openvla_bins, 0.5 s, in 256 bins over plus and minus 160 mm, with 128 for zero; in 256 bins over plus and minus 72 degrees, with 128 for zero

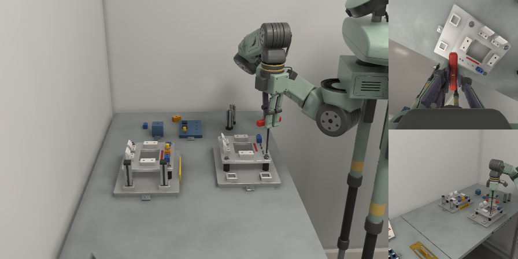R 217 -27 1275, 1 92 40, -50 -35 80, 14. Base. Camera 669, -1 -92 -40

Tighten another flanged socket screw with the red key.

128 134 131 128 128 128 0 128 128 128
